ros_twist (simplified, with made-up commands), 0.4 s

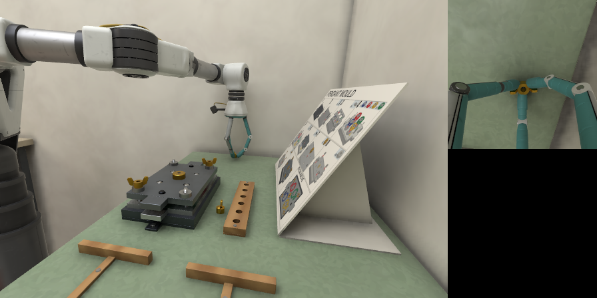R 761 -144 840, 0 0 -100, 81 59 0, 11, tips 0 -11 198, 11 6 199, -11 6 199. Base. Camera 414 -879 1066, 37 90 -24, 93 -38 2

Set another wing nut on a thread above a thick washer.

twist: {linear: {x: -0.098, y: -0.057, z: 0.190}, angular: {x: 0.00, y: 0.00, z: 0.18}}
gripper: {position: 0.000}
thumb: {thumb_x: 0.000, thumb_y: 0.000, thumb_z: 0.000}
index: {index_x: -0.001, index_y: 0.002, index_z: 0.000}
middle: {middle_x: 0.000, middle_y: 0.003, middle_z: 0.002}
cmd_vel: {linear: {x: 0.000, y: 0.000}, angular: {z: 0.000}}
